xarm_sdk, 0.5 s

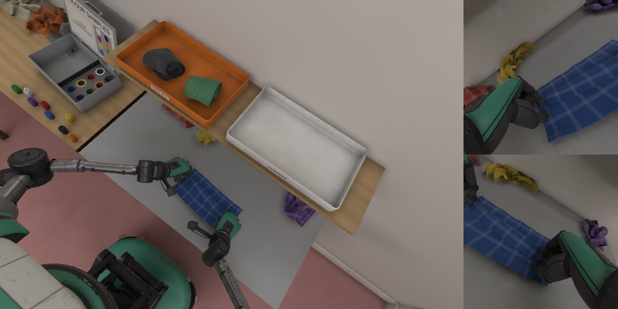R 475 -152 20, 3 17 -98, 100 -3 3, 3, tips 15 33 125, 16 59 125, 6 44 75, -10 40 66, -21 39 60. L 524 61 17, -2 -18 -98, -98 18 -2, 3, tips 15 -34 124, 16 -60 125, 6 -44 75, -10 -40 66, -21 -39 59. Base. Camera 322 -179 978, 38 15 -91, 58 -81 11
right.set_servo_cartesian([475.0, -151.9, 20.4, 178.4, -10.1, 88.5])
right.set_gripper_position(28)
right.move_thumb(15.3, 33.4, 124.5)
right.move_index(15.8, 59.4, 125.1)
right.move_middle(6.1, 43.7, 74.5)
right.move_ring(-10.1, 40.3, 66.3)
right.move_little(-21.3, 39.2, 59.9)
left.set_servo_cartesian([524.4, 61.2, 17.1, -178.9, -10.3, -100.7])
left.set_gripper_position(28)
left.move_thumb(14.8, -33.5, 124.4)
left.move_index(15.6, -59.8, 125.1)
left.move_middle(5.7, -43.6, 74.7)
left.move_ring(-9.9, -40.1, 65.9)
left.move_little(-21.3, -39.1, 59.4)
base.move(0.0, 0.0, 0.0)

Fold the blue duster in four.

right.set_servo_cartesian([475.3, -151.2, 18.2, 178.4, -10.1, 88.5])
right.set_gripper_position(32)
right.move_thumb(15.4, 33.2, 124.6)
right.move_index(15.4, 60.7, 125.4)
right.move_middle(6.0, 44.0, 74.0)
right.move_ring(-10.2, 40.1, 66.7)
right.move_little(-21.0, 39.2, 60.0)
left.set_servo_cartesian([524.5, 61.2, 15.6, -178.9, -10.3, -100.7])
left.set_gripper_position(40)
left.move_thumb(14.9, -33.7, 124.5)
left.move_index(14.8, -61.3, 125.2)
left.move_middle(5.6, -43.4, 74.5)
left.move_ring(-10.1, -40.1, 66.5)
left.move_little(-20.6, -39.1, 59.5)
base.move(0.0, -0.1, 0.0)
